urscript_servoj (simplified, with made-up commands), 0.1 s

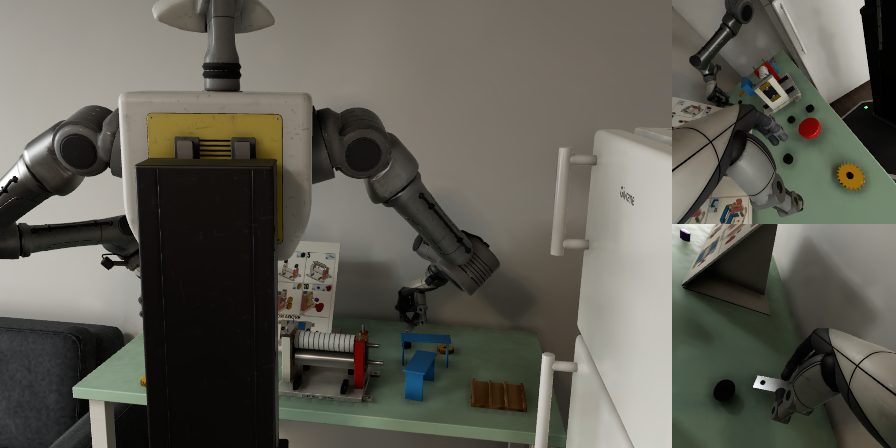R joints 18 42 -17 76 70 -57 -46, 620 -428 47, 1 -1 -100, 70 71 0, 4, tips 17 36 122, 19 66 123, 7 47 71, -11 44 63. L joints 16 57 -45 127 75 -61 -44, 404 198 132, 0 0 -100, 11 99 0, 79, tips 11 -4 134, 25 -98 136, 7 -101 135, -11 -44 71. Torso joints 924. Base. Camera -1130 -167 707, 98 -3 -21, -2 -100 1
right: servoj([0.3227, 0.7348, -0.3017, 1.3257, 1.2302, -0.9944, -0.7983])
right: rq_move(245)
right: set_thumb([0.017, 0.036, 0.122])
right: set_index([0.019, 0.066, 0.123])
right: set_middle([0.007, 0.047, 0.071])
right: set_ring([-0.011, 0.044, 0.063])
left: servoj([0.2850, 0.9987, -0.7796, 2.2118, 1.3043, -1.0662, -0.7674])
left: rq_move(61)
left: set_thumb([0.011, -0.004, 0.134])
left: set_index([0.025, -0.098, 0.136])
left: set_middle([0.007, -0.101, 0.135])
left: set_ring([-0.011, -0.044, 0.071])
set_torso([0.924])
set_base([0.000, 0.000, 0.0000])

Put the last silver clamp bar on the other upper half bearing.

right: servoj([0.2727, 0.7855, -0.3081, 1.5108, 1.2830, -1.0869, -0.8218])
right: rq_move(255)
right: set_thumb([0.018, 0.046, 0.118])
right: set_index([0.020, 0.055, 0.119])
right: set_middle([0.007, 0.048, 0.068])
right: set_ring([-0.011, 0.045, 0.061])
left: servoj([0.2858, 0.9980, -0.7799, 2.2104, 1.3042, -1.0665, -0.7678])
left: rq_move(106)
left: set_thumb([0.013, -0.014, 0.134])
left: set_index([0.025, -0.088, 0.136])
left: set_middle([0.007, -0.090, 0.135])
set_base([0.000, 0.000, -0.0001])
